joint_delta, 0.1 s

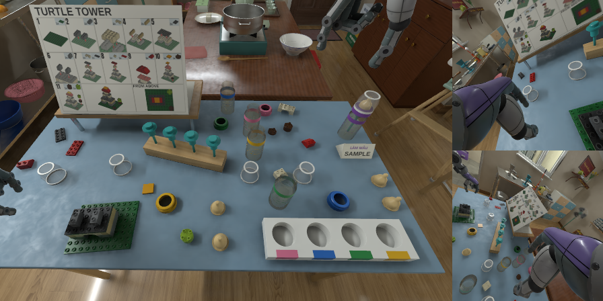R joints 95 50 -31 106 89 -97 -2, 484 -196 1158, 0 0 -100, 63 77 1, 47, tips 15 4 125, 15 89 126, 6 44 74, -10 40 66. L joints 14 26 45 121 35 -90 -3, 350 480 889, 0 0 -100, -94 -34 0, 26, tips 14 -18 124, 15 -75 125, 7 -44 74, -10 -40 66. Torso joints 437. Base. Head 0 52. Camera 157 1 1313, 62 0 -79, 0 -100 0

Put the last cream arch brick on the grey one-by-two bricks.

R500501501500501500500500t500501500i500500500m500500500r500500500 L500500500501500499500501t500500500i500500500m500500500r500500500 B552480500 E499499
